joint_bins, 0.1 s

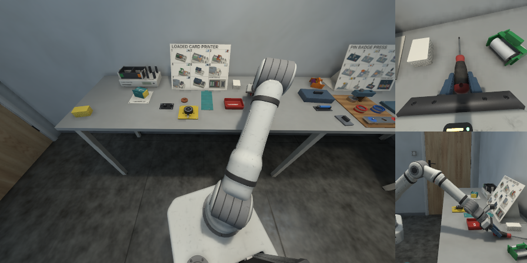R joints 41 44 83 48 9 124, 671 -495 26, 63 -39 -68, -51 -86 2, 32. Torso joints 339. Base. Camera -3 128 567, 62 -19 -76, -30 -95 0

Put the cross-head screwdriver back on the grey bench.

128 128 128 128 128 128 0 128 128 128 128
